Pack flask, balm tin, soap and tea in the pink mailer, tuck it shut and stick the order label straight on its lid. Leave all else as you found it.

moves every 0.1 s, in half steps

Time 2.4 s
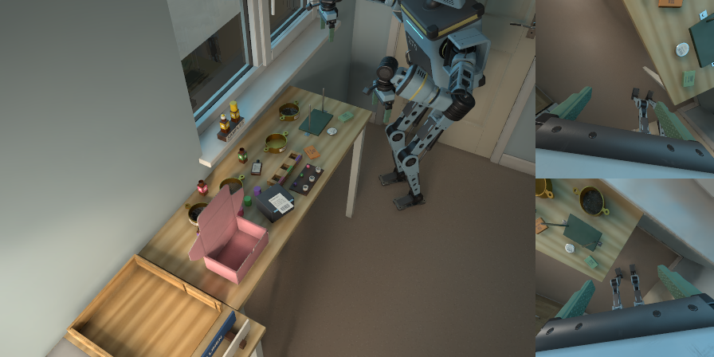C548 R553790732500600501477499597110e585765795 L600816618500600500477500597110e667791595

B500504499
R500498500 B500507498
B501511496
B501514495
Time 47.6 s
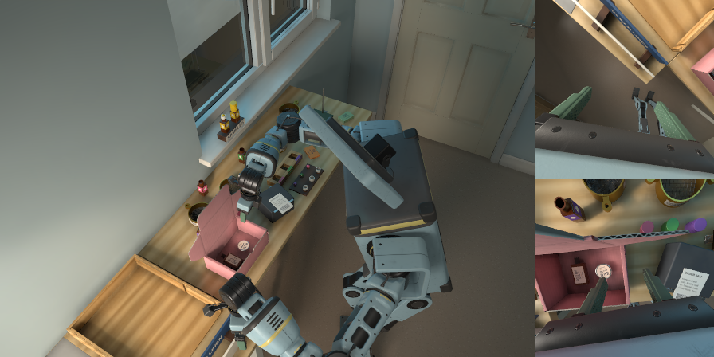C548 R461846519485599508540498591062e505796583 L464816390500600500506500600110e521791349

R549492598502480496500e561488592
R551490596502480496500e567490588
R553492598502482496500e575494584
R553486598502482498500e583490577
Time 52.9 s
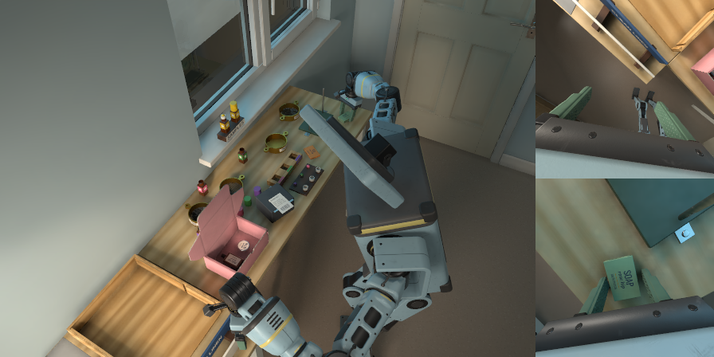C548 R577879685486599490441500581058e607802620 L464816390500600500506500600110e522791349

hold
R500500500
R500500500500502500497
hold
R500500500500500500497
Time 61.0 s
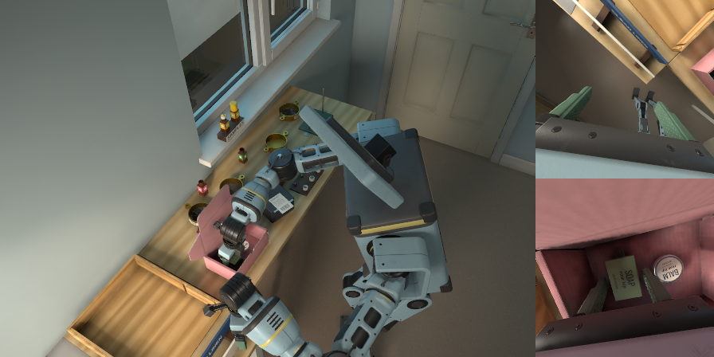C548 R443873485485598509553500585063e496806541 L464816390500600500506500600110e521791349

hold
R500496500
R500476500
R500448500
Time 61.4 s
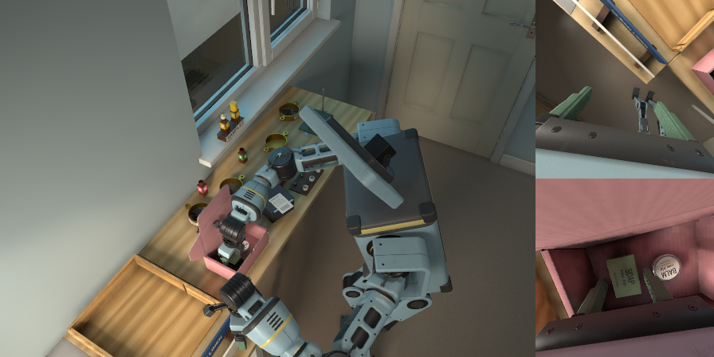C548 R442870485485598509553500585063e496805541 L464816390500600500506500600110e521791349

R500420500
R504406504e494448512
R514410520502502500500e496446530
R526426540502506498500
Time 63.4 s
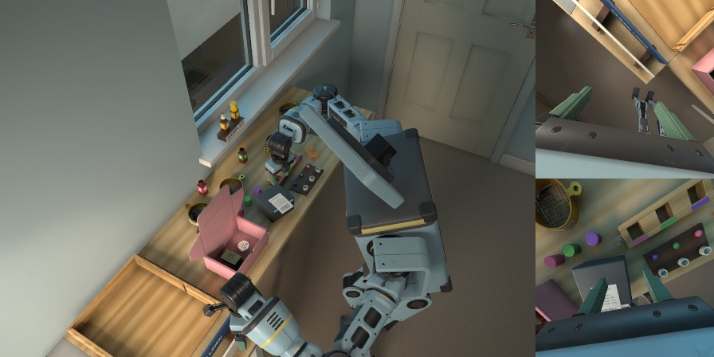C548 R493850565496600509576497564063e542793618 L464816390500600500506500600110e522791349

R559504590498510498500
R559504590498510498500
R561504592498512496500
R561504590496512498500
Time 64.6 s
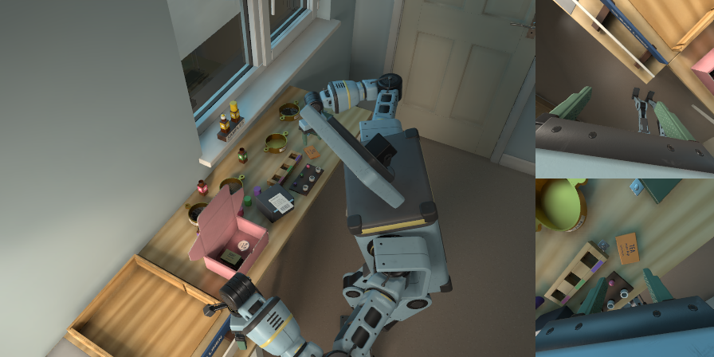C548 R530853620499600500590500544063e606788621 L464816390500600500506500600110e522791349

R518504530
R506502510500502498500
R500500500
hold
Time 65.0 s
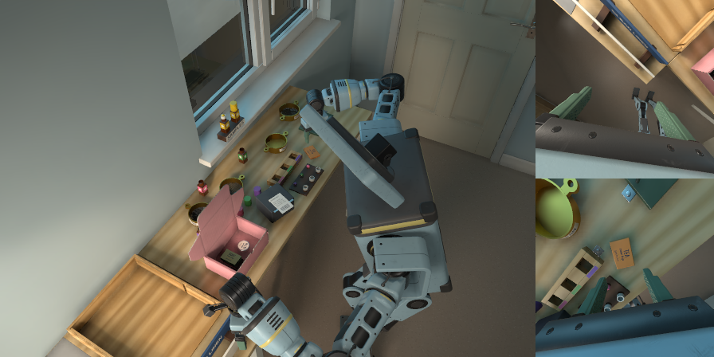C548 R532854623500600500591500542063e608787621 L464816390500600500506500600110e522791349

hold
R496520506e496508502
R492542512
R490564518
R490576518
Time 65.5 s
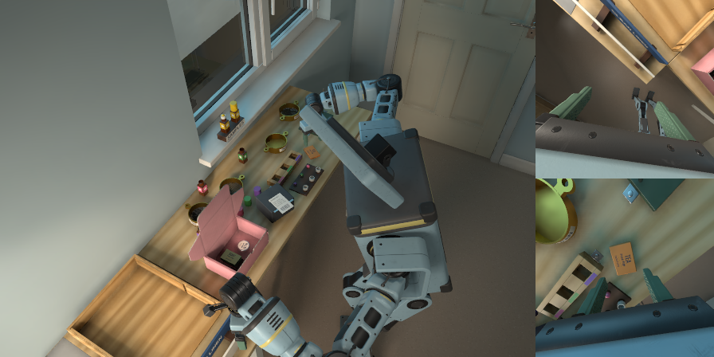C548 R531862625500600500591500542063e605788622 L464816390500600500506500600110e521791349

R494574512500502502500
R496562504
R500550500500500500500
R500540500
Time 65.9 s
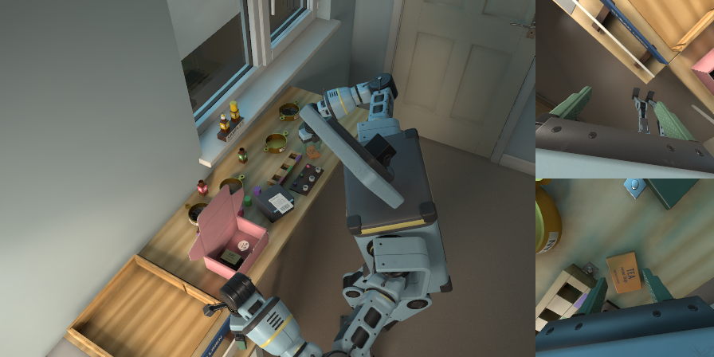C548 R530876626500600500591500542063e600789623 L464816390500600500506500600110e521791349

R500522500
hold
R500500500
hold
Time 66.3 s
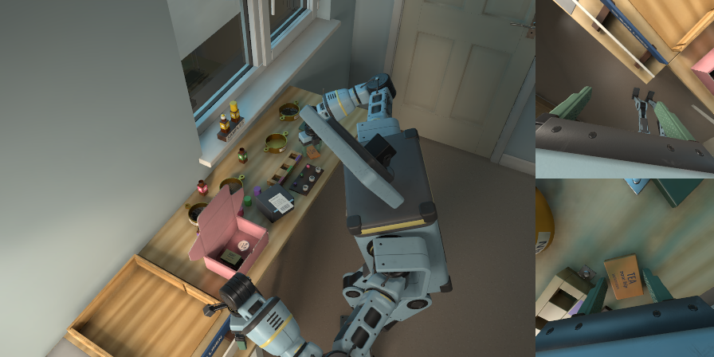C548 R530879626500600500591500542063e598789624 L464816390500600500506500600110e521791349

R500500500500500500497
R500500500500500500497
R500500500500500500497
hold
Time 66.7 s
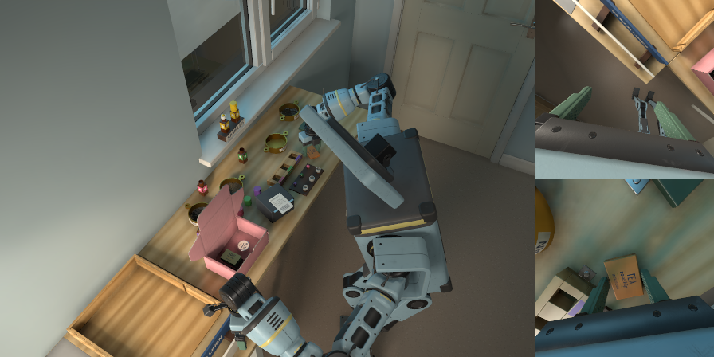C548 R530879626500600500591500542056e598789624 L464816390500600500506500600110e521791349

R500500500500500500497
hold
R500500500500500500497
hold
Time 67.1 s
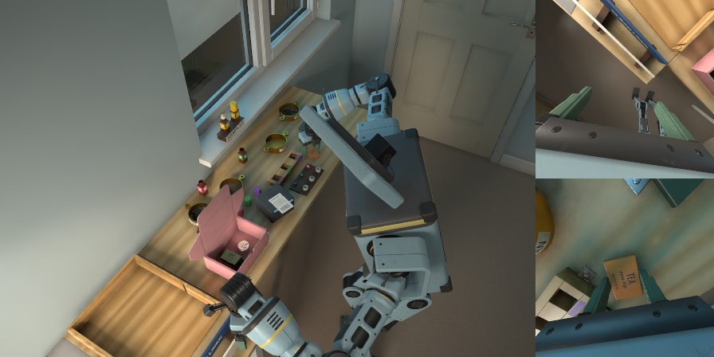C548 R530879626500600500591500542050e598789624 L464816390500600500506500600110e521791349

R500500500500500500497
hold
R500496500500500500497
R500474500500500500497e516504496
R500448500500500500497
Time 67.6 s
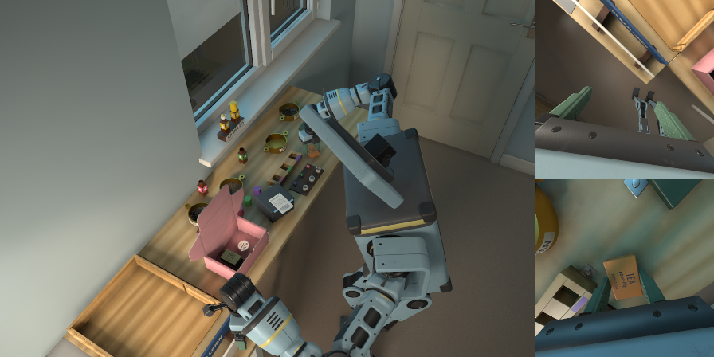C548 R530875626500600500591500542049e600789623 L464816390500600500506500600110e521791349

R500420498500500500497
R498404494500500500497
R480418470500496498497
R460442440502490498497
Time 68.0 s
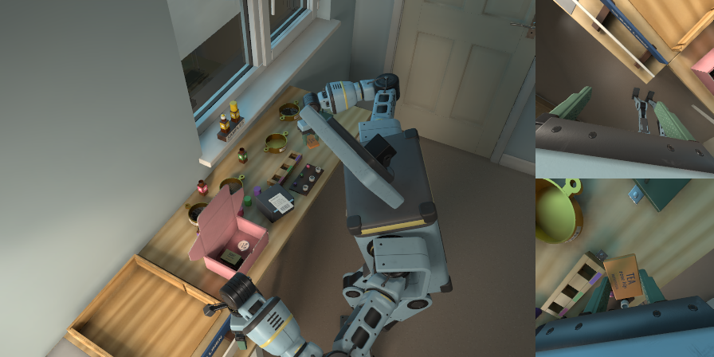C548 R527857622500600500590499544049e604788622 L464816390500600500506500600110e521791349

R445466418502486496497
R443482410502486496497
R443490406500486498497
R445490404500486498497
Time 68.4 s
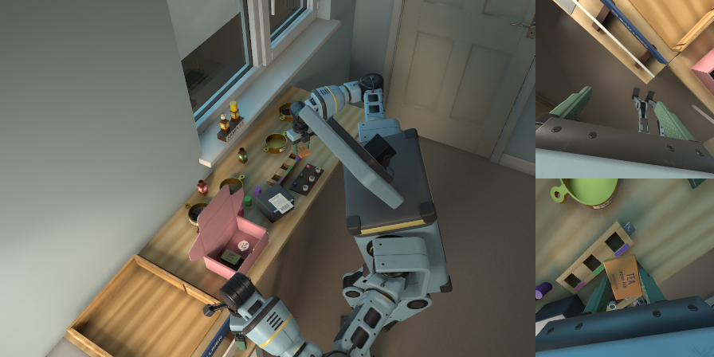C548 R515853603502600502585497553049e589789625 L464816390500600500506500600110e521791349

R445490402500488498497
R445490402500488498497
R447490402500486498497e392504493
R449490402500486500497e390502483
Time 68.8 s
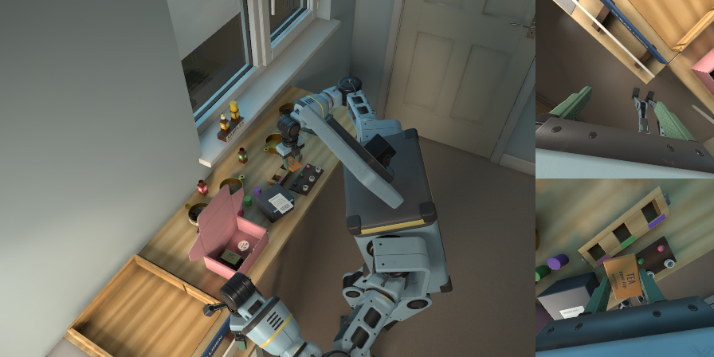C548 R504851582504600503579495561049e567791625 L464816390500600500506500600110e521791349

R447490402500488500497
R449494400498488500497
R447492400498486500497
R447492402500488500497
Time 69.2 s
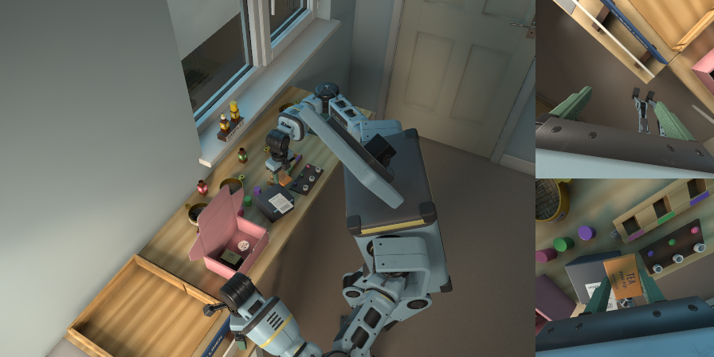C548 R493849560504600503573495568049e544792619 L464816390500600500506500600110e521791349

R447494402500488500497e400498445
R445496402498488502497e406496439
R443496402498488502497e412498433
R443500404498488502500e418502427
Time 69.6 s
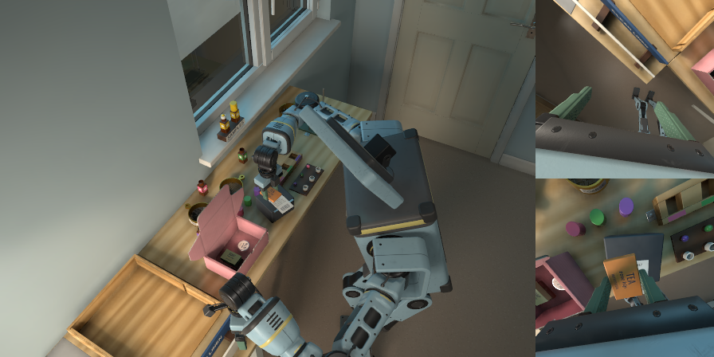C548 R481848539503600503567496574049e522793605 L464816390500600500506500600110e521791349

R439498404498488502500
R439502406498488502500
R437502408498488502500
R433502410498488502500
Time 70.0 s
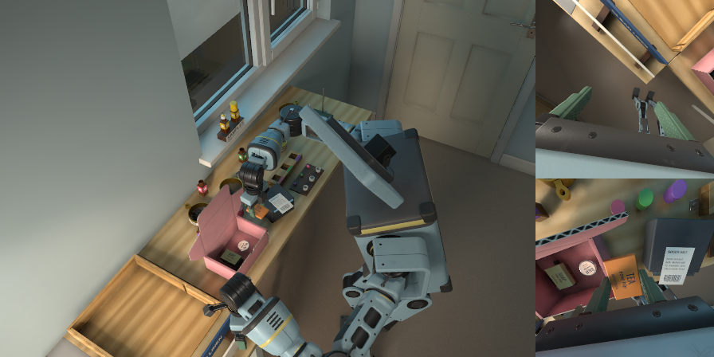C548 R468849519502600502560497580049e507793587 L464816390500600500506500600110e521791349

R433504412496488502500
R433506416496488504500e459500410
R444506430498490504500e469496422
R456504448498494502500
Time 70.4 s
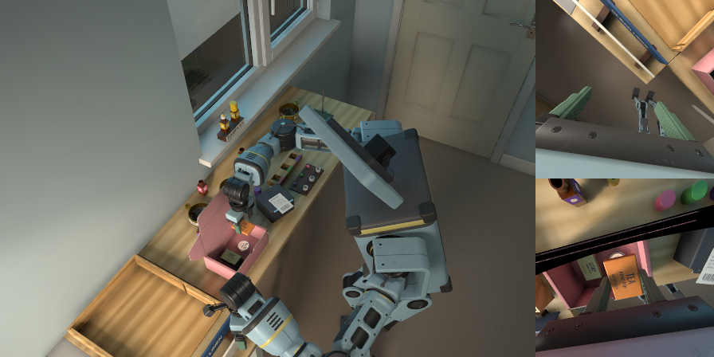C548 R455850502501600501554499584049e498794568 L464816390500600500506500600110e521791349

R476504474
R492502494500498502500
R500500502
R500498502500500500500
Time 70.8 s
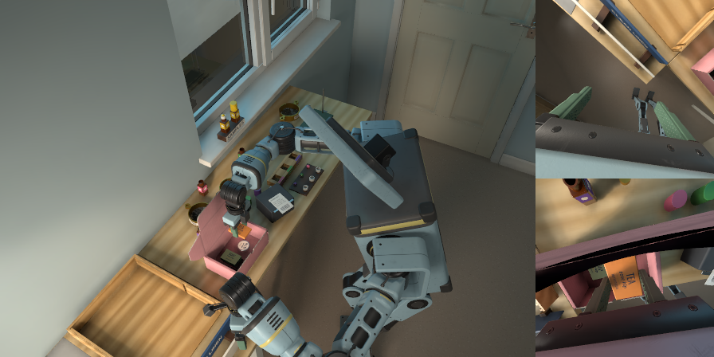C548 R453850501500600500553500585049e497794563 L464816390500600500506500600110e521791349

hold
R500500500
R500504500
R500520500
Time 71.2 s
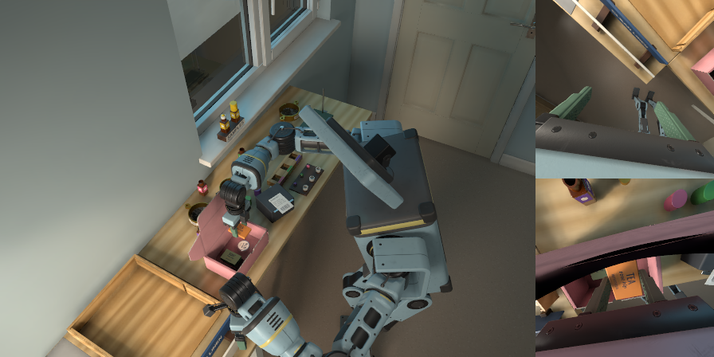C548 R453850500500600500553500585049e497794563 L464816390500600500506500600110e521791349

R502540500
R502558500
R500566500
R500568502500498500500
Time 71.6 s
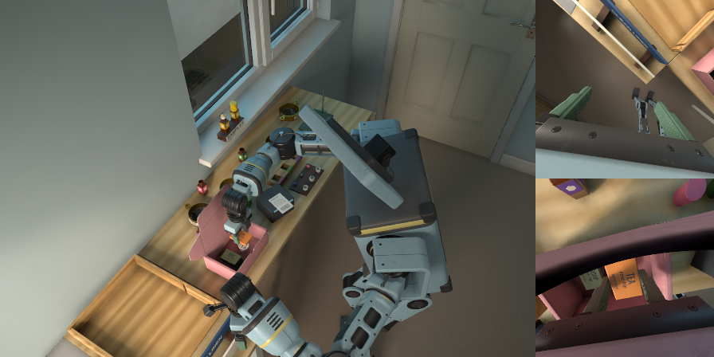C548 R453863501500600500553500585049e497800563 L464816390500600500506500600110e521791349

R500564502e504528496
R500554502e504522496
R500542500e504518496
R502526500
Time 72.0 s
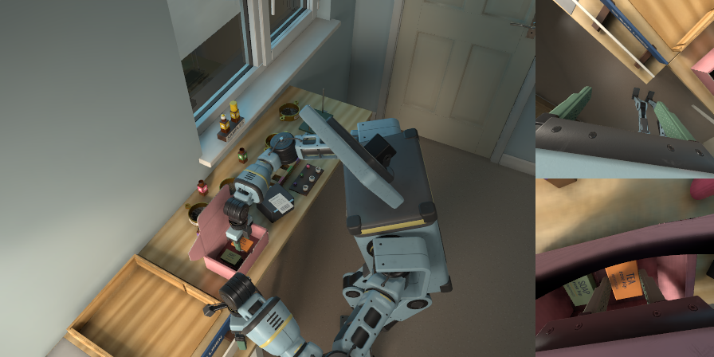C548 R453874501500600500552500585049e498806562 L464816390500600500506500600110e521791349

R500508500
hold
hold
R500500500500500500513
hold
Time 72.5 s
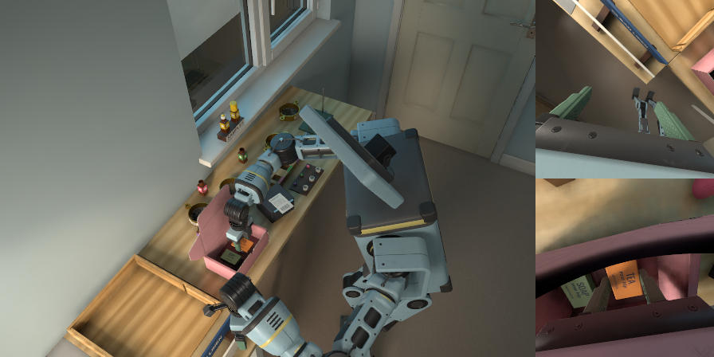C548 R453874501500600500552500585057e498806562 L464816390500600500506500600110e521791349

hold
hold
R500486500
R500462500
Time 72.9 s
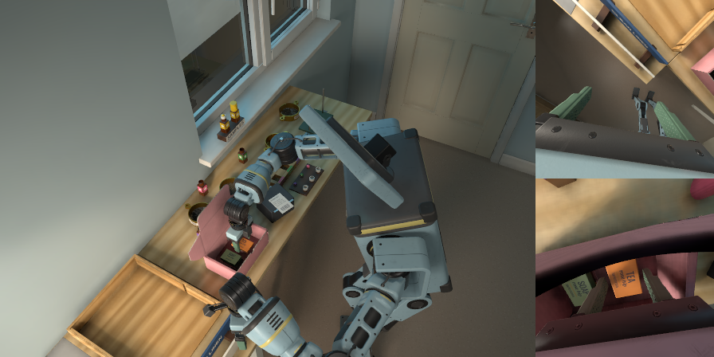C548 R453872501500600500552500585062e498806562 L464816390500600500506500600110e521791349

R500432500
R502408500
R508402500e496446510
R520410498
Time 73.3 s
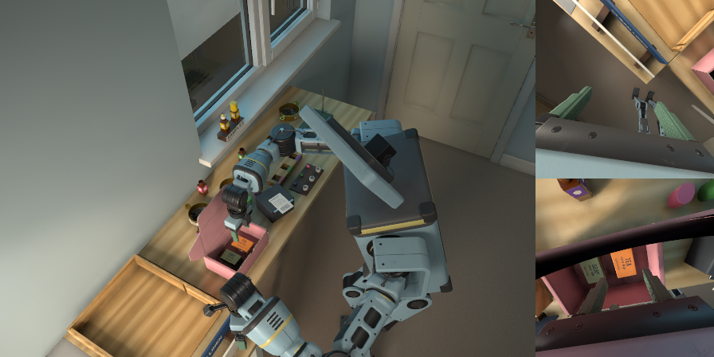C548 R454853501500600500552500585062e498797564 L464816390500600500506500600110e521791349

R536438498
R550472496
R546494498500500500500
R524500500
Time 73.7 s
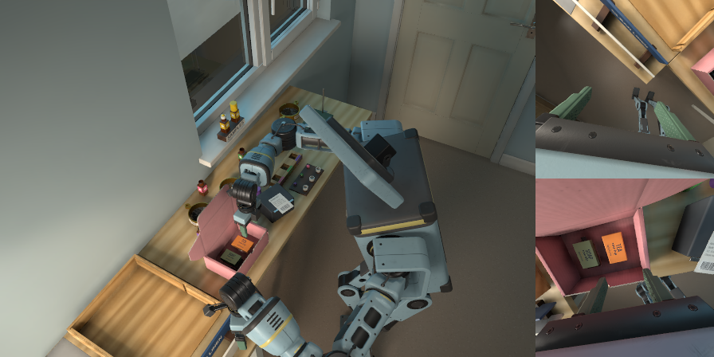C548 R463847500500600500552500585062e499793568 L464816390500600500506500600110e521791349

hold
hold
R500502498
B500503497
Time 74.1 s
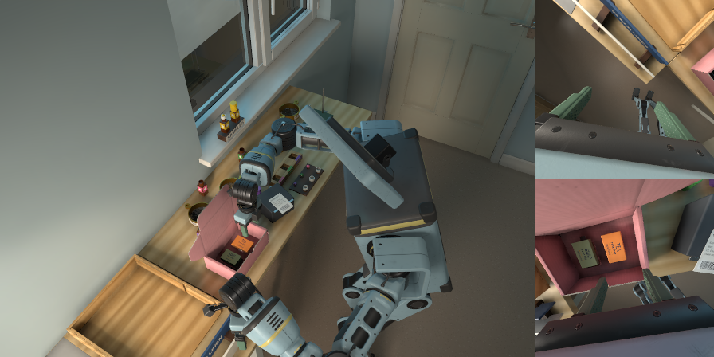C548 R463847500500600500552500585062e499793568 L464816390500600500506500600110e521791349

B500507490
B500513483
B500518477
B500523471
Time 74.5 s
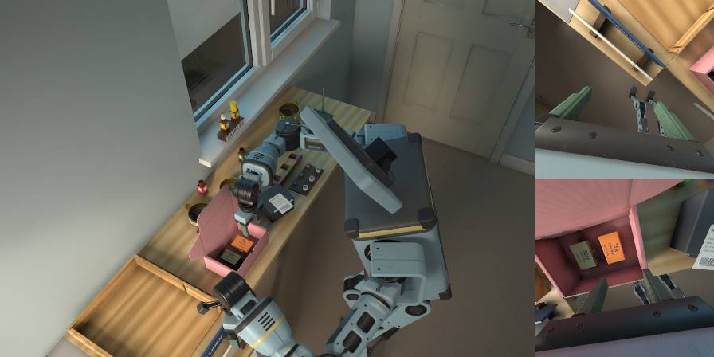C548 R464848501500600500557500582062e502793567 L459816391500600500512500599110e515791347

B500527465
B500530461
B500533457
B501535454
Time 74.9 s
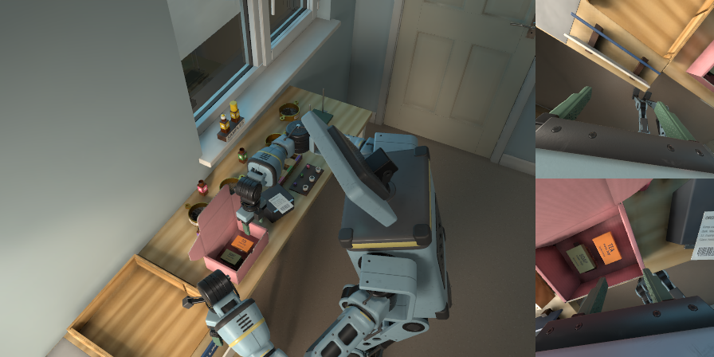C548 R467848502500600500566500575062e512793563 L448816394500600500524500597110e500791343

B501537453
B501537452
B501537452
B501535454
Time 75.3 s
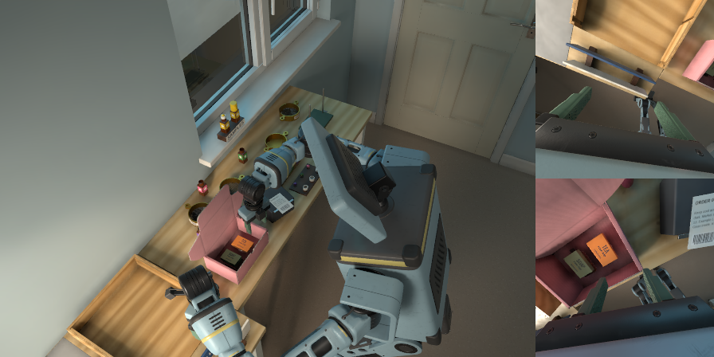C548 R469848502500600500576500565062e523793557 L435816398500600500537500593110e479791341

B501533457
B500531460
B500528464
B500524469
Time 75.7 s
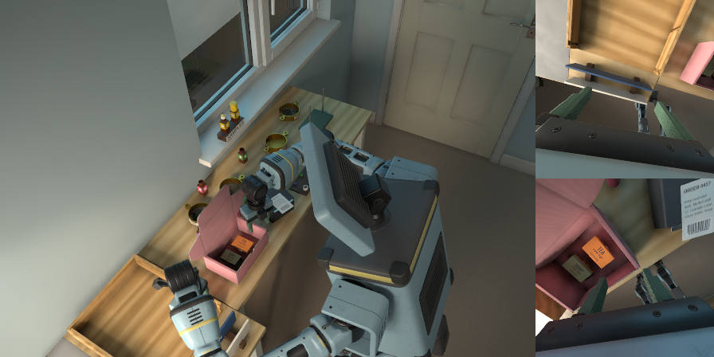C548 R471847503500600500583500555062e531793551 L425816403500600500548500588110e462791341

B500519475
B500514481
B500509488
B500504494
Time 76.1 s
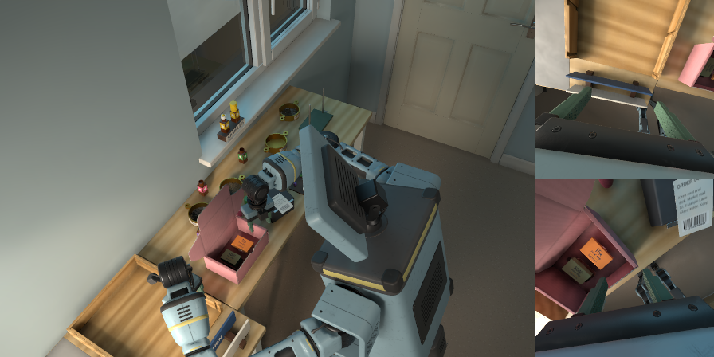C548 R472848503500600500586500551062e535793547 L421816406500600500552500585110e453791342

hold
hold
hold
hold
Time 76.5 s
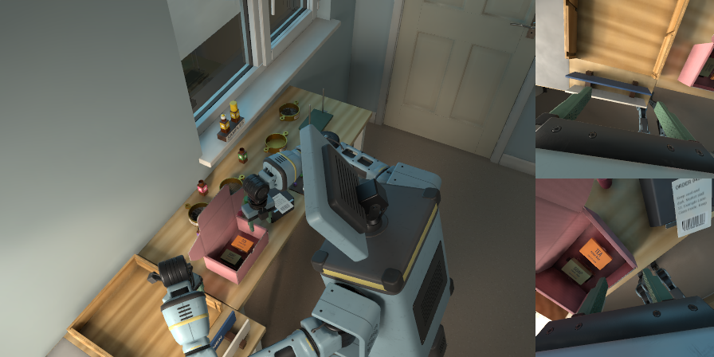C548 R472848503500600500586500551062e536793547 L421816406500600500552500585110e453791343

hold
R494492516504486508474 L508518506508488488460e506498488
R488484532506472518500 L518536514518472476460e508502484
R486480540508466524500 L526544520524460464460e512514478
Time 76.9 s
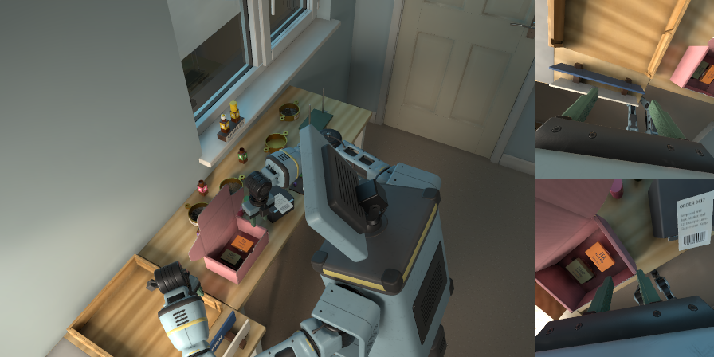C548 R471846508491600503578505562036e538792549 L424821408511599509540487591082e454791341

R486480542508464524500 L532546524526454458460
R484478542508462526500 L534540528526450454461
R484478542508462526500 L534532530524450452500
R486478540510462526500 L532524534522450452500
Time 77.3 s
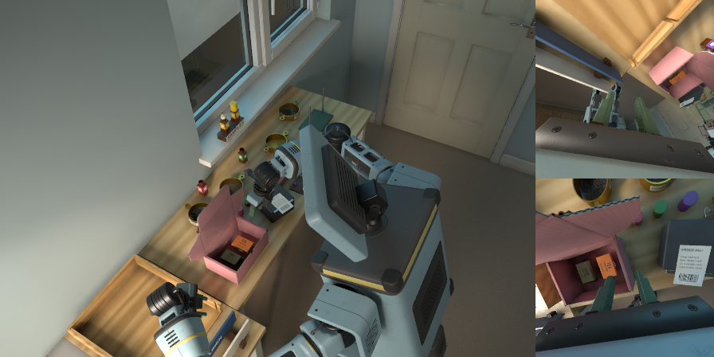C548 R467841516472596504556513582036e546791556 L431829414536587535496464593036e457796336

R486478538510462526500 L530516534520450452500
R488480538510464526500 L528506536518452450500
R488480536510464528500 L524500536518452448500
R488480534510464528500e552500526 L520496538516454446500
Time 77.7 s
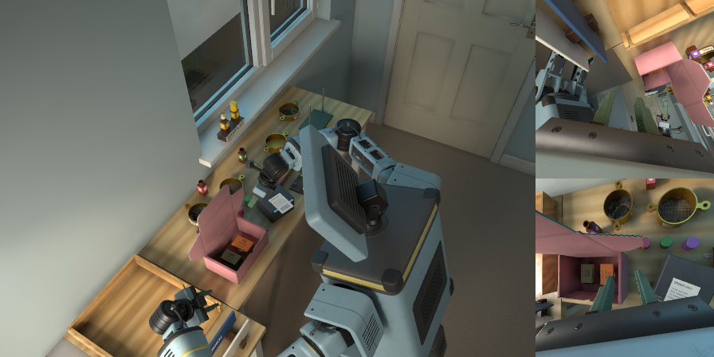C548 R465836524453588500528515595036e556792562 L437831422547564561450463578036e461800331

R490478532510464528500 L516490536512454446500
R492478530510464528500 L512486538512456444500
R492480528510464528500 L508484536512458442500
R492482526512466528500 L502482536510458442500
